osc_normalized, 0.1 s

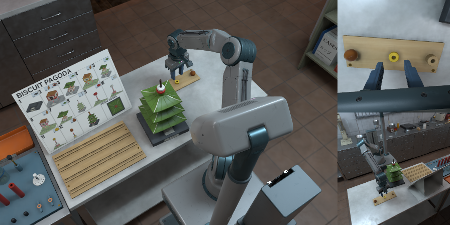R 614 -142 59, 0 -1 -100, -17 98 0, 38. Base. Camera -240 425 1195, 49 -30 -82, -53 -85 -1

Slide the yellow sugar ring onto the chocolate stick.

[0.000, 0.003, -0.020, 0.005, -0.001, -0.002, 0.31, 0.000, 0.000, 0.000]
